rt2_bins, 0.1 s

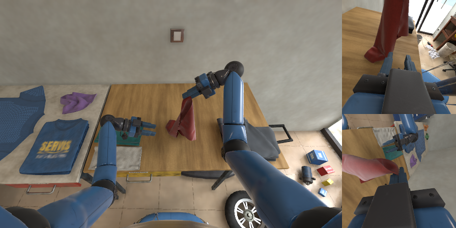R 601 -68 1151, -9 82 -56, 11 57 82, 5. L 538 93 965, 4 -93 -37, -100 -4 0, 35. Base. Head 0 52. Camera 106 0 1650, 62 0 -79, 0 -100 0

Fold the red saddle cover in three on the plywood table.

0 126 128 129 128 128 128 255 127 127 128 128 128 126 161 128 128 128 128 128
